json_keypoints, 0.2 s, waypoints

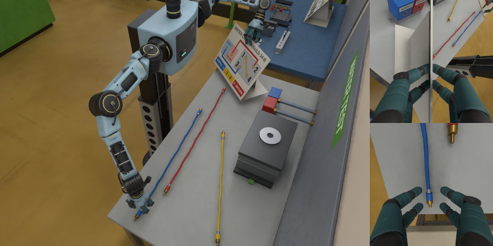R 220 -633 883, 0 0 -100, 100 -2 0, 33, tips 19 -25 131, 19 25 131, -19 25 131, -19 -25 131. L 305 443 1107, -5 -57 -82, -60 -64 48, 0, tips 19 5 130, 19 -7 130, -19 -7 130, -19 5 130. Base. Camera 611 -926 1981, -31 56 -77, 88 47 -1
{"right": {"points": [220.3, -632.8, 1003.2, 193.6, -632.3, 883.2, 247.1, -633.3, 883.2], "thumb": [18.6, -24.9, 131.4], "index": [18.6, 24.8, 131.2], "middle": [-18.6, 24.8, 131.2], "ring": [-18.6, -24.8, 131.2]}, "left": {"points": [311.5, 511.1, 1204.9, 299.5, 436.2, 1111.4, 311.4, 449.0, 1101.8], "thumb": [18.5, 5.4, 129.6], "index": [18.6, -6.5, 130.0], "middle": [-18.6, -6.9, 130.1], "ring": [-18.6, 5.1, 130.0]}, "base": [0.0, 0.0, 0.000]}

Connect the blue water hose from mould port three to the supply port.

{"right": {"points": [220.2, -633.2, 1002.9, 193.3, -632.7, 882.9, 247.1, -633.7, 882.9], "thumb": [18.6, -25.1, 131.6], "index": [18.6, 25.2, 131.5], "middle": [-18.6, 25.2, 131.5], "ring": [-18.6, -25.1, 131.5]}, "left": {"points": [288.3, 551.0, 1205.6, 289.9, 475.1, 1112.1, 299.1, 490.0, 1102.4], "thumb": [18.5, -23.1, 109.1], "index": [18.6, 33.8, 93.4], "middle": [-18.6, 34.4, 93.6], "ring": [-18.6, -34.4, 93.4]}, "base": [0.0, -0.1, 0.000]}
